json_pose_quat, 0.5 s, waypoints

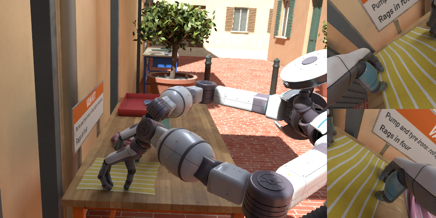R 880 -69 871, 1 0 -100, 100 -6 1, 41, tips 22 26 153, 30 87 154, 6 87 154. L 899 183 871, 2 1 -100, -100 8 -2, 40, tips 21 -27 153, 30 -87 155, 6 -87 155. Base. Camera 758 1289 1459, -1 -97 -26, -100 0 4
{"right": {"position": [0.880, -0.069, 0.871], "rotation": [0.005, 0.727, 0.687, 0.004], "gripper": 0.041, "thumb": [0.022, 0.026, 0.153], "index": [0.030, 0.087, 0.154], "middle": [0.006, 0.087, 0.154]}, "left": {"position": [0.899, 0.183, 0.871], "rotation": [0.009, -0.679, 0.735, -0.004], "gripper": 0.040, "thumb": [0.021, -0.027, 0.153], "index": [0.030, -0.087, 0.155], "middle": [0.006, -0.087, 0.155]}, "base": [0.000, 0.000, 0.000]}

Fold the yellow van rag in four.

{"right": {"position": [0.879, -0.069, 0.869], "rotation": [0.006, 0.727, 0.687, 0.004], "gripper": 0.047, "thumb": [0.022, 0.022, 0.153], "index": [0.030, 0.090, 0.154], "middle": [0.006, 0.090, 0.154]}, "left": {"position": [0.897, 0.184, 0.869], "rotation": [0.014, -0.676, 0.737, -0.008], "gripper": 0.042, "thumb": [0.022, -0.027, 0.153], "index": [0.030, -0.085, 0.154], "middle": [0.006, -0.088, 0.155]}}
